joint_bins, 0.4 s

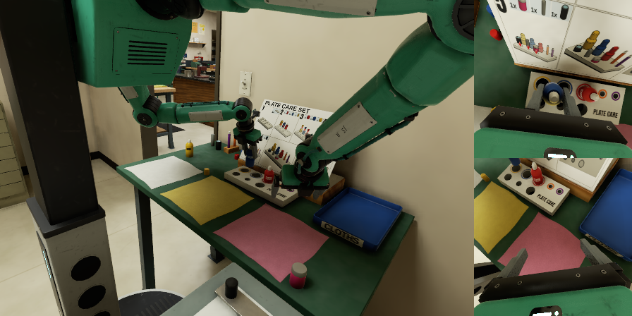R joints 49 83 -107 122 -161 16 -144, 357 -355 146, 40 38 -83, 71 -71 1, 110. L joints 26 6 -55 89 8 -88 55, 546 -26 119, 34 1 -94, 1 -100 0, 37. Torso joints 908. Base. Camera -231 -664 507, 68 63 -38, 69 -72 6

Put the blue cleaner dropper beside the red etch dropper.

128 128 128 128 128 128 128 255 129 113 123 104 121 140 132 77 128 128 128 128
